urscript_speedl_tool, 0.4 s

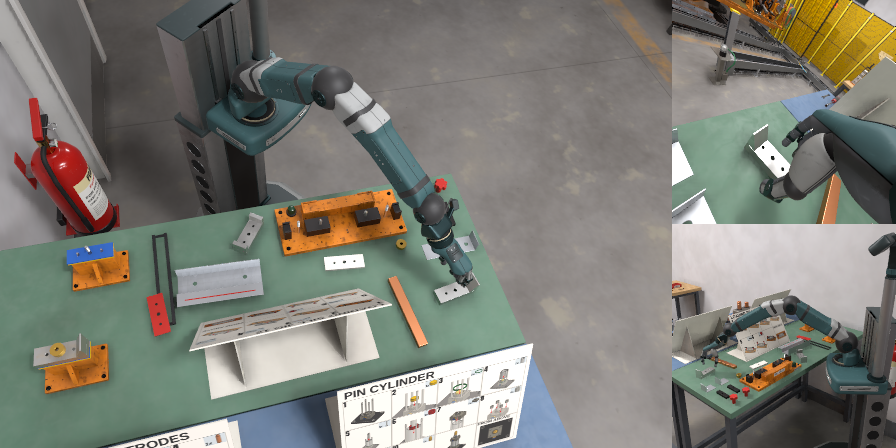R 395 1185 565, 13 99 8, 59 -1 -81, 39, tips 15 10 124, 15 84 125, 6 44 74. Base. Camera 1259, 6 86 51, 100 -7 0

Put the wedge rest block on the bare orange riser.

speedl(in_tool([0.008, 0.057, 0.013, -0.08, 0.35, 0.46]), a=5)
rq_move(151)
set_thumb([0.000, 0.000, 0.000])
set_index([0.000, 0.000, 0.000])
set_middle([0.000, 0.000, 0.000])
set_base([0.000, 0.000, 0.000])
